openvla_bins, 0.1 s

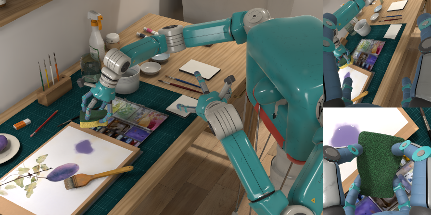R -234 24 1677, -42 82 39, 41 -22 89, 57, tips 0 -35 123, 36 0 123, 0 35 123, -35 0 123. L 120 -26 1371, -14 -28 95, 95 -32 5, 126, tips 0 73 123, 73 0 123, 0 -73 123, -73 0 123. Camera 1812, -2 -81 -58

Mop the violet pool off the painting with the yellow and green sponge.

123 140 124 128 128 128 85 128 128 128 128 128 128 128 128 128 127 128 129 128 128 128 128 128 128 255 128 128 128 128 128 128 128 128 128 128 128 128
